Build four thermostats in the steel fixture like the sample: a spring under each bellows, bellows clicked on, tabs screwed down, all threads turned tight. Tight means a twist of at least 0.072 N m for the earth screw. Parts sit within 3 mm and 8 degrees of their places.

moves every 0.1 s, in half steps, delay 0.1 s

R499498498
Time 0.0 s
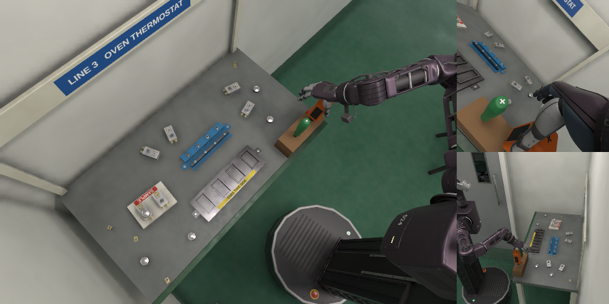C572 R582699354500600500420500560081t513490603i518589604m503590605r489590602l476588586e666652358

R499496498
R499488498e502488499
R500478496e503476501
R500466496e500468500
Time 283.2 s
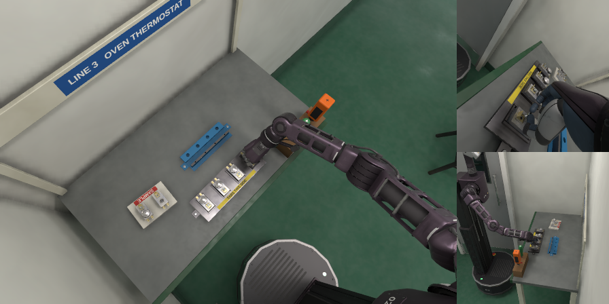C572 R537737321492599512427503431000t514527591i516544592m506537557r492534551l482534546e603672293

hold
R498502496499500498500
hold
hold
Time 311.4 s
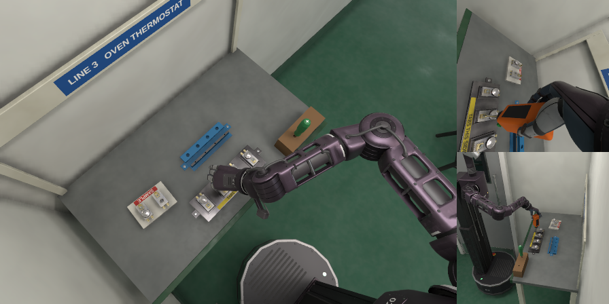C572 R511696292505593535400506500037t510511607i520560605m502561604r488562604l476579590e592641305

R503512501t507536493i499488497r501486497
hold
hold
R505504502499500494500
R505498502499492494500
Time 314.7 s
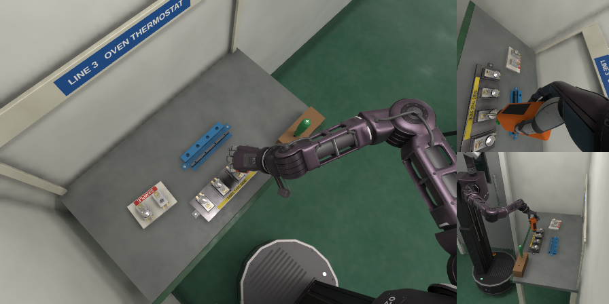C572 R524691305508593535400508501036t519513607i520562606m502560604r489558604l476579590e606635310

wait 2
R502502495
R501508493
R501512493
R500510496
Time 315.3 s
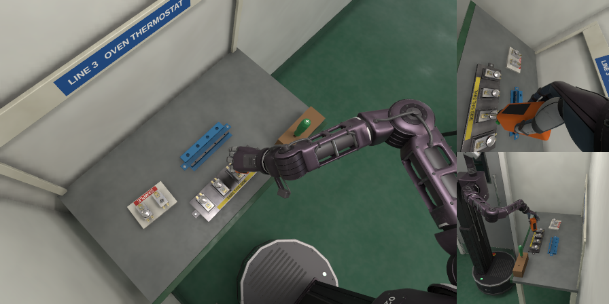C572 R524692304508593536400508501036t519513607i520562606m502560604r489558604l476579590e606636310

R501508497
R501504497
R503502496
hold
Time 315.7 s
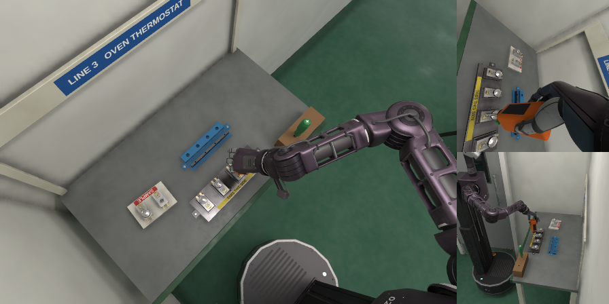C572 R524694304508593535400508501036t519513607i520562606m502560604r489558604l476579590e606637310

R505498496
hold
hold
R502496495
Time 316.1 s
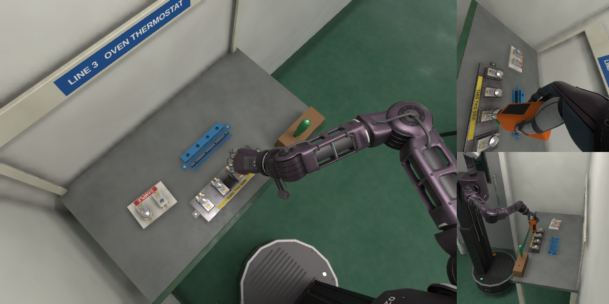C572 R525695304508593536400508501036t519513607i520562606m502560604r489558604l476579590e607637310

hold
hold
hold
R499496498
R497496499
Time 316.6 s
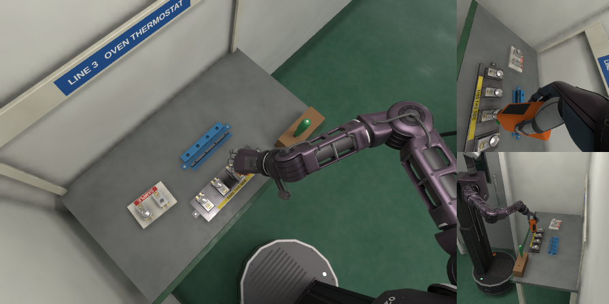C572 R525695304508593536400508501036t519513607i520562606m502560604r489558604l476579590e607637310

R496492497
R496488497
R499484498
R500484500
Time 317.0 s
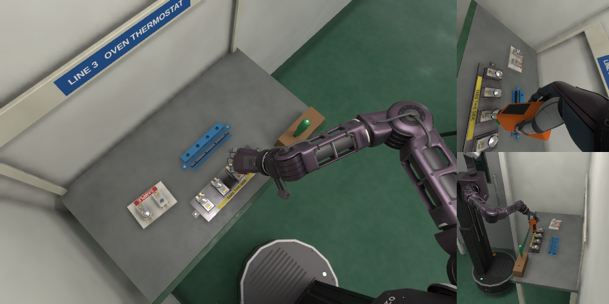C572 R524694304508593536400508501036t519513607i520562606m502560604r489558604l476579590e606637310

R499486503
R499490507
R501492506
R501494502
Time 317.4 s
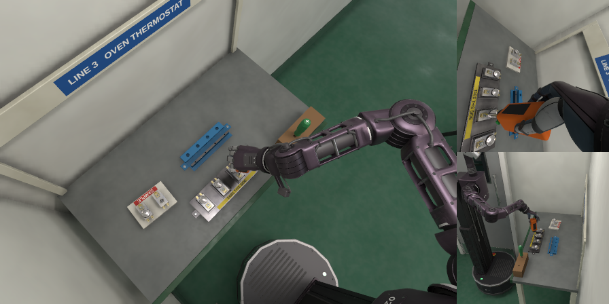C572 R524692305508593535400508501036t519513607i520562606m502560604r489558604l476579590e607636310

hold
hold
hold
R501502497
R501506497
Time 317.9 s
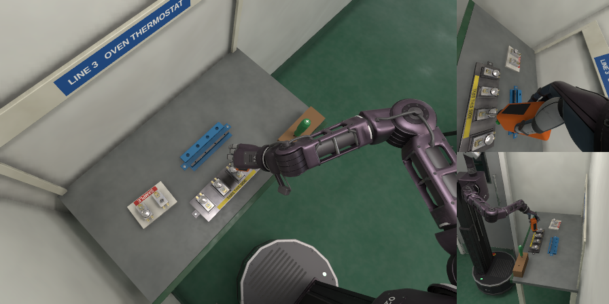C572 R524691306508593536400508501036t519513607i520562606m502560604r489558604l476579590e607635310

R501508497
R498508496
R500508496
R500508496
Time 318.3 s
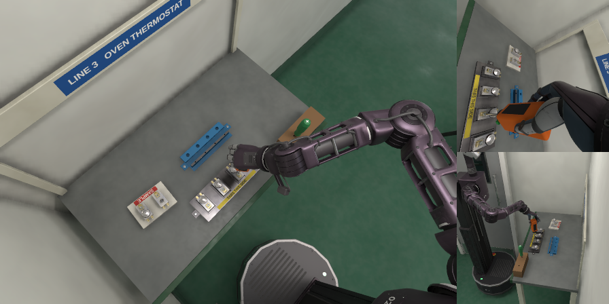C572 R524693306508593536400508501036t519513607i520562606m502560604r489558604l476579590e607636310

R500510496
R501512497
R501514497
R500514500
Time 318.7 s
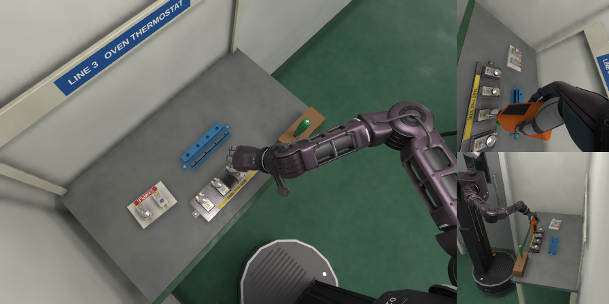C572 R524694306507593536400508501036t518513607i520562605m502560604r488558604l476579590e607637310

R500514500
hold
R502516499
hold
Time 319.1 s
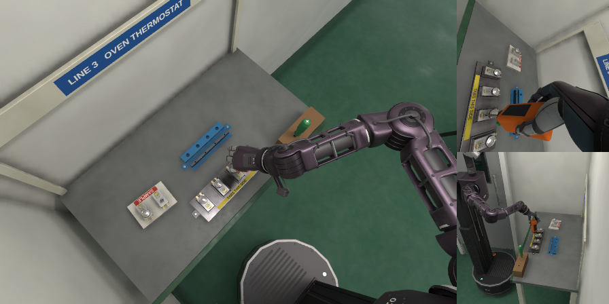C572 R524695306507593536400508501036t517512607i520561605m502560604r488559603l476579590e606637310

hold
hold
R503516501
hold
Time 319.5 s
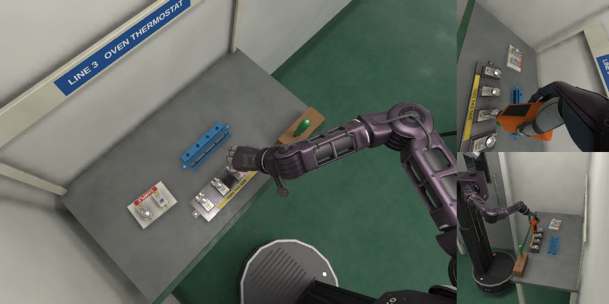C572 R524695306507593536400507501036t516512607i520561605m502560604r488559603l476579590e607638310

hold
R502516499
hold
hold
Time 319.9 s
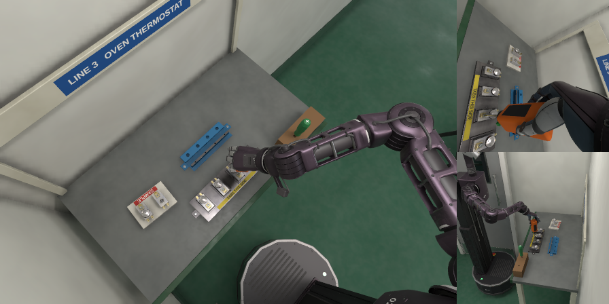C572 R524695306507593536400507501036t516512607i520561605m502560604r488559604l476579590e607638310

hold
R502516499
hold
R504516498
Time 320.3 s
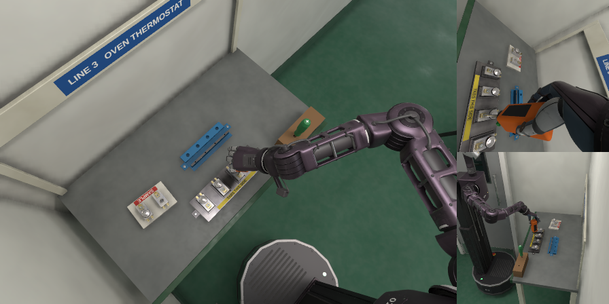C572 R524695306507593536400507501036t516512607i520561605m502560604r488559604l476579590e607638309

hold
hold
R503516501
hold
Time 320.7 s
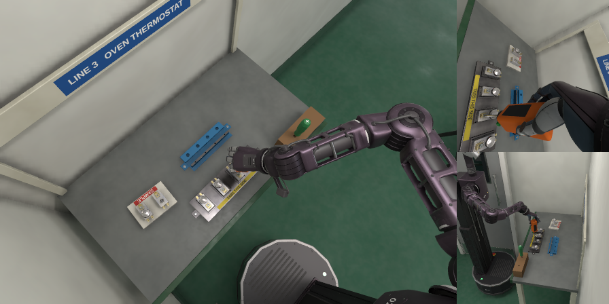C572 R524695306507593536400507501036t516512607i520561605m502560604r488559604l476579590e607638309

hold
hold
hold
hold
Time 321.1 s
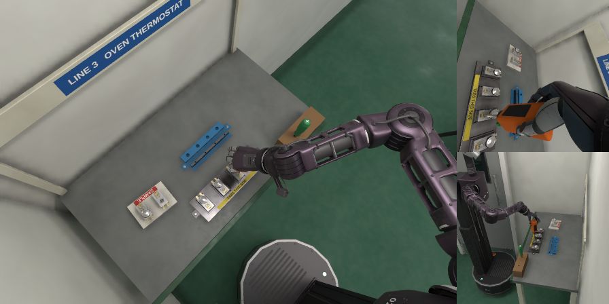C572 R524695306507593536400507500036t515512607i520561605m502560604r488559604l476579590e607638309

hold
hold
hold
Rt504536492
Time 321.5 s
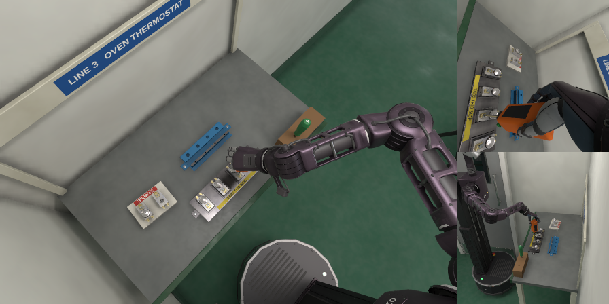C572 R524696306506593536400507500037t512511607i520560605m502561604r488561604l476579590e607638309

Rt508536492i499489497r501486497
Rt509536492
hold
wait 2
R504506500499500494500e498494501
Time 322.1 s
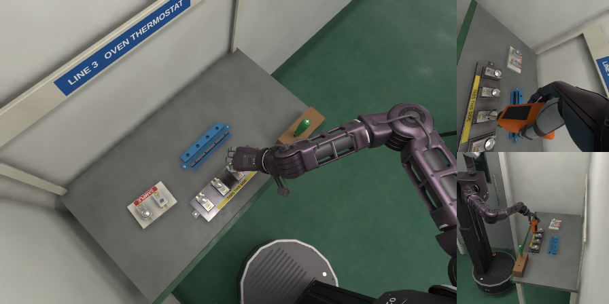C572 R524696306505593536400506498037t510511606i520560605m502561604r489562604l476579590e607638310

R506498499499492494500e504488503
R506496499500478496500
R508496498500466496500
R509496496500460496500
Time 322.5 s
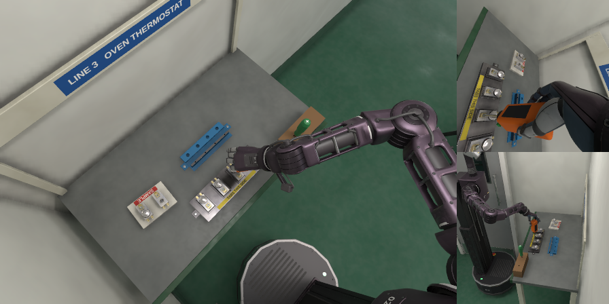C572 R524695306501593536401507485036t514511607i520560605m502560604r489560604l476579590e609637310

R507496497501464497500e506478504
R503494496500472500500t501535492
R501492497500482500500t498535492i499487497r501491498
R501490497500486500500t496535492r501493498
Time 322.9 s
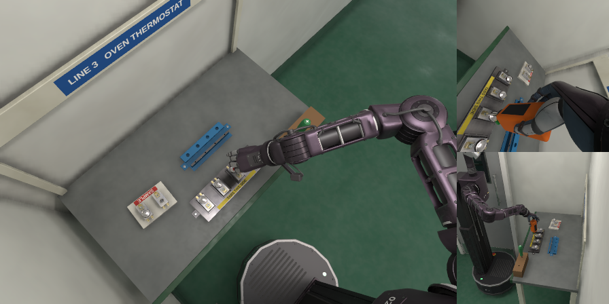C572 R525695306493593536408508462036t520512607i520561605m502559604r489557603l476579590e611633311

R501488497500490500500t495535492
R501490497500490500500
R501492497500492500500t494534492
hold
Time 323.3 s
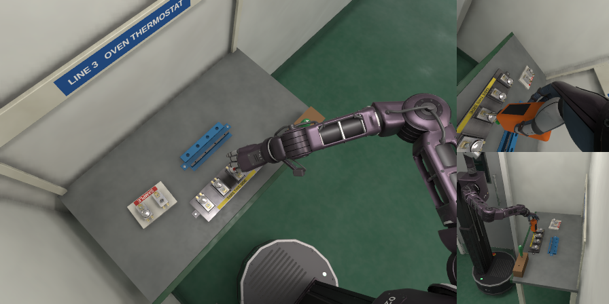C572 R525693306491593535411508455036t519512607i520561605m502559604r489558603l476579590e612631311

hold
R500498496
hold
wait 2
R511480510502514499500
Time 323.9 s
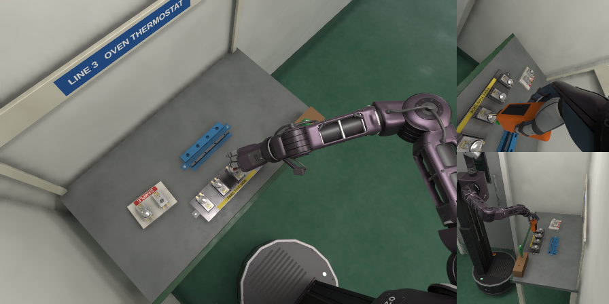C572 R525693306490593535411508454036t519512607i520561605m502559604r489558603l476579590e612631311

R525466526502530499500
R539466546500548500500
R547478553500558500500
R540494547502550499500
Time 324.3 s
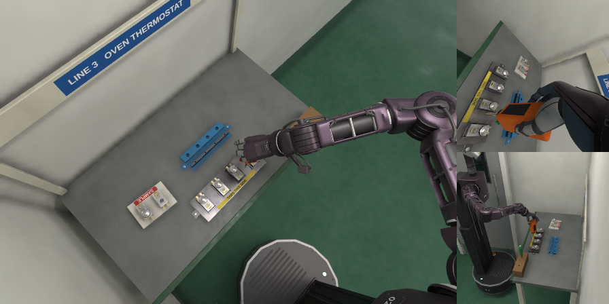C572 R531689313500593536403508477036t518512607i520561605m502559604r489558604l476579590e617630312

R527502534503536501500
R515510517502522499500
R507512506
R504510498500504500500
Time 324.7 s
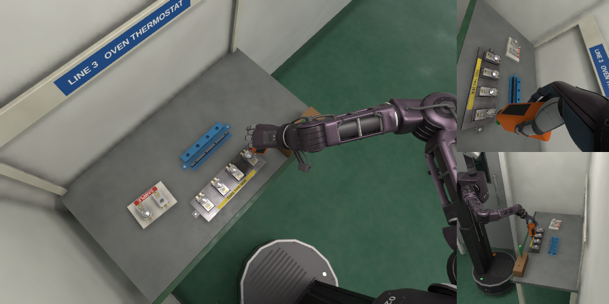C572 R537690320508593536400509500036t518512607i520561605m502559604r489558604l476579590e621631312

R501506497
hold
hold
hold
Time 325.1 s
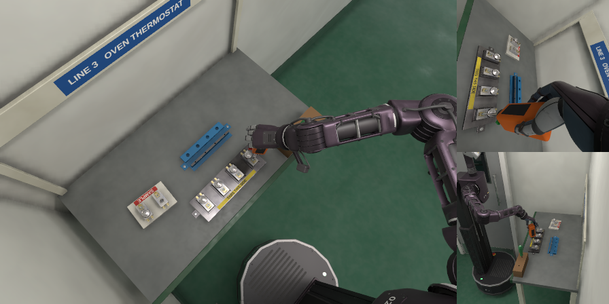C572 R537691320508593536400508501036t518512607i520561605m502559604r489558604l476579590e621632312

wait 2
R501502497
R501506497
R501508497
R500506496
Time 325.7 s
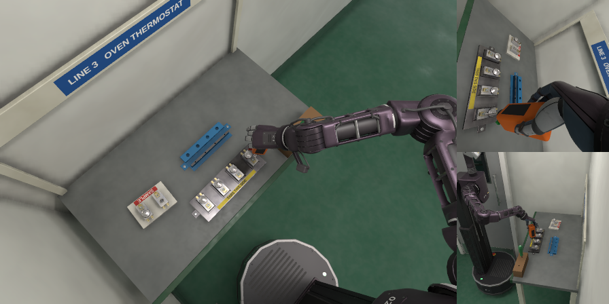C572 R537693320508593536400508501036t518512607i520561605m502559604r489558604l476579590e621632312

R500508496e500500500
R500508496e496500500
R500508496e496500500
R501512497
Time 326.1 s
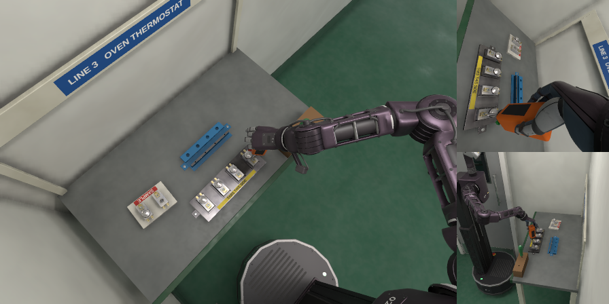C572 R537694320508593536400508501036t518512607i520561605m502559604r489558604l476579590e620633311

R501514497
R502514499
R502514499
hold
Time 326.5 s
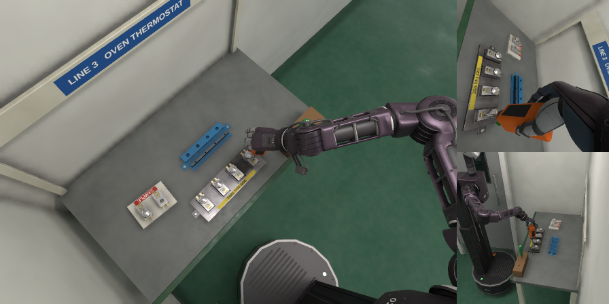C572 R537695320508593536400508501036t516512607i520561605m502559604r489558604l476579590e620633311

R502514499
hold
R502514499
R502516499
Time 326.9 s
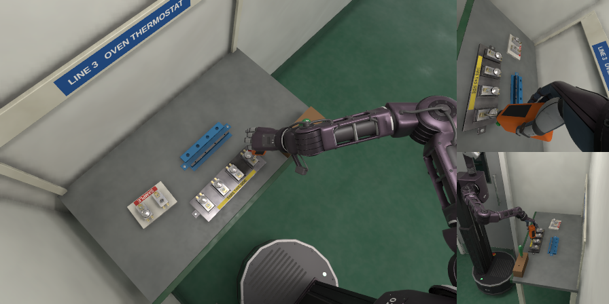C572 R537695320507593537400508501036t516512607i520561605m502559604r489559604l476579590e620633311

hold
hold
hold
R502516499
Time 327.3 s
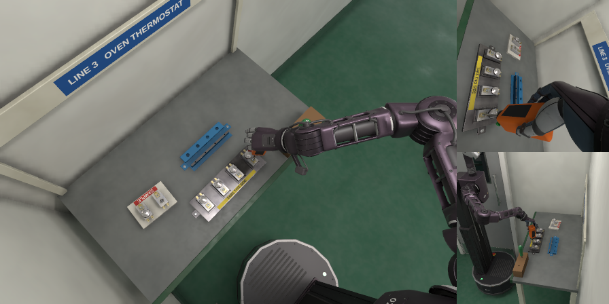C572 R537695320507593537400507501036t515511607i520560605m502559604r489559604l476579590e620633311

hold
hold
hold
R502516499
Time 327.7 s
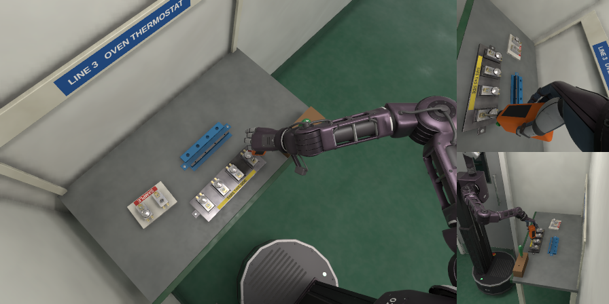C572 R537695320507593537400507501036t515511607i520560605m502559604r489559604l476579590e620633311

hold
R504516498
hold
hold
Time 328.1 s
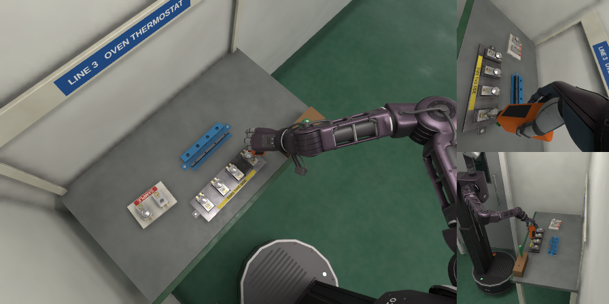C572 R537695320507593537400507501036t515511607i520560605m502559604r489559604l476579590e620633311

R503516501
hold
hold
hold
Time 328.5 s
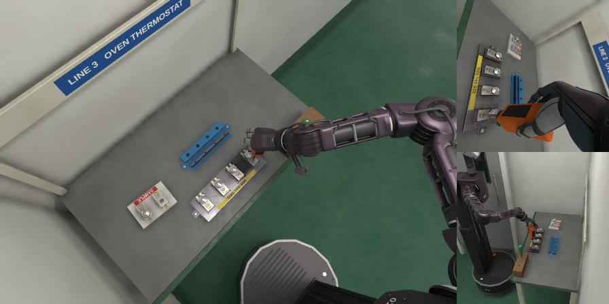C572 R537696320507593537400507501036t515511607i520560605m502559604r489559604l476579590e620634311

hold
hold
hold
hold
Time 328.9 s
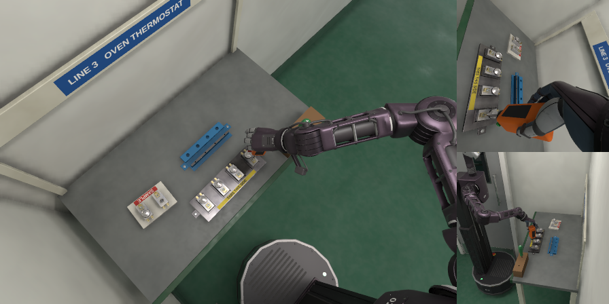C572 R537696320507593536400507501036t514511607i520560605m502560604r489559604l476579590e620634311

hold
hold
Rt503535492r501488497
Rt507535492
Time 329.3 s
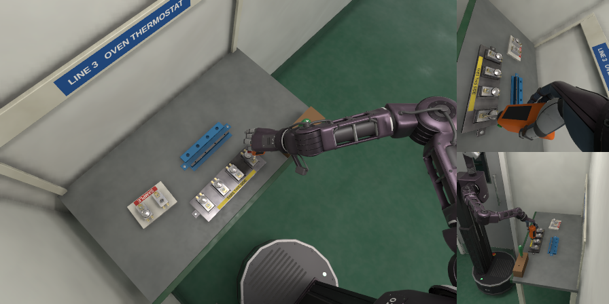C572 R537696319505593536400506499037t509511606i520560605m502561604r489563604l476579590e621634311

hold
hold
Rt508536492
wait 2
R504506500499498494500
R506498499499490494500
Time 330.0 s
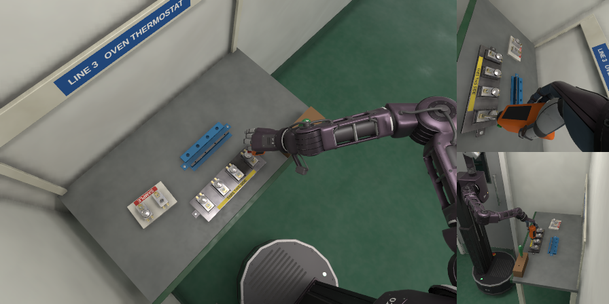C572 R537696320505593536400506498037t510511606i520559605m502561604r489562604l476579590e621634311

R506496499500478496500
R507496497501468497500
R507496497501462497500
R505496496501464497500
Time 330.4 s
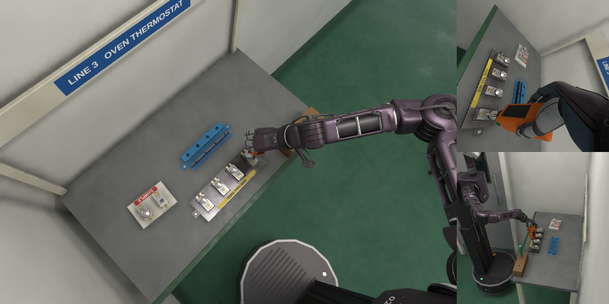C572 R538695320499593537402508479036t516511607i520560605m502560604r489559603l476579590e623632312

R503494496501474497500t500536492
R501492497500482500500t497535492i499486497r501492498
R501488497500486500500t496535492
R501488497500488500500t495534492
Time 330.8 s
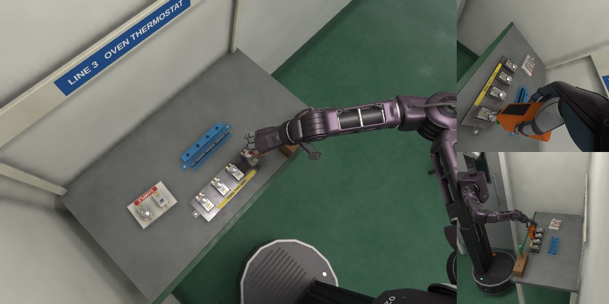C572 R538695320493593536408508462036t519512607i520561605m502559604r489558603l476579590e624630312

R501490497500490500500t494534492
R500494496500492500500
hold
R500496496
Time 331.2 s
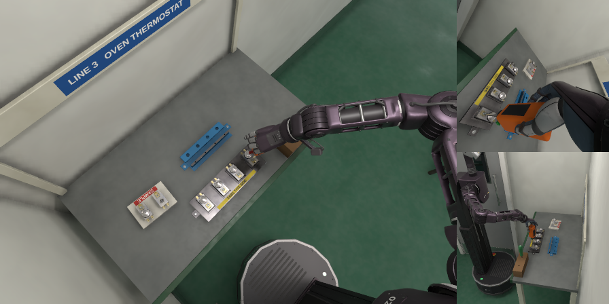C572 R538694320491593536411508456036t518512607i520561605m502559604r489558603l476579590e624629312

hold
hold
R504470500500504500500
R510446511500512500500e518474500
R524440537500532500500e529468500
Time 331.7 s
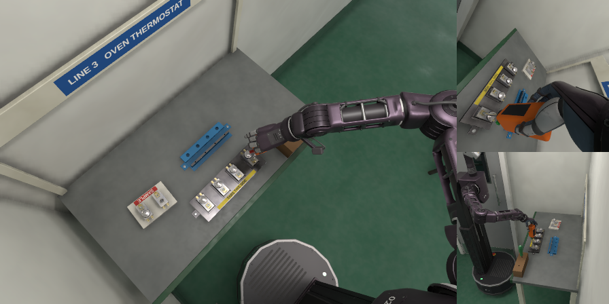C572 R538690320492593536410508457036t518512607i520561605m502559604r489558603l476579590e625628312

R542454566502554499500e537476498
R552462582500566500500e536486496
R556468586500568500500e533486495
R561472591500566500500
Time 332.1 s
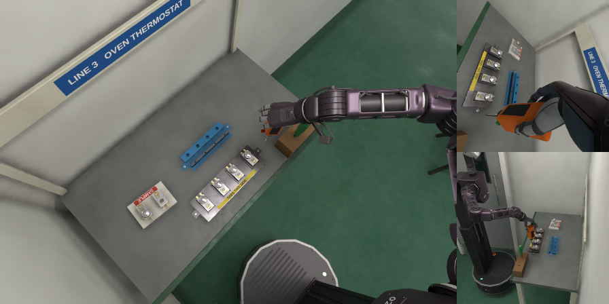C572 R548681334505593535401508493036t518512607i520561605m502559604r489558604l476579590e631624311

R566476593502564499500
R572478592502560499500
R580484588502554499500
R591488565502546499500
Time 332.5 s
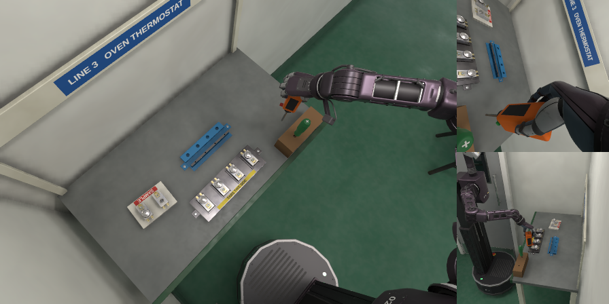C572 R562677353520593530407509536036t518512607i520561605m502559604r489558604l476579590e636622310

R604492537502542499500
R600500501502532499500
R586510477502520499500
R556522473500510500500
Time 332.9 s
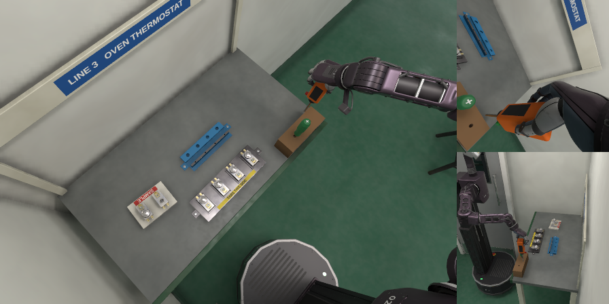C572 R582677359527593524420508559036t518512607i520561605m502559604r489558604l476579590e647623307

R529526482500504500500
R509524491
R502518495
R500510496
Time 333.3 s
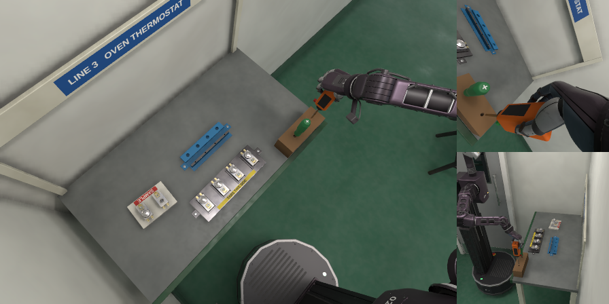C572 R588682356528593523422508562036t518512607i520561605m502559604r489558604l476579590e654625304

R500504496
hold
hold
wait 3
R498500496
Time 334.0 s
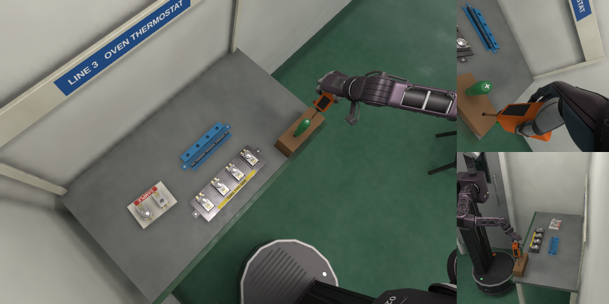C572 R589684356528593523422508562036t518512607i520561605m502559604r489558604l476579590e654625304

R497502495503502501500
R499504494
R500506496
R501508497
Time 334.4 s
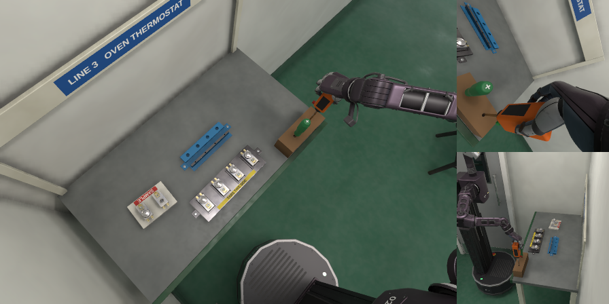C572 R588685356528593524422507562036t518512607i520561605m502559604r489558604l476579590e654626304

R498512496
R498516496
R498518496e495496504
R500520496e493496503
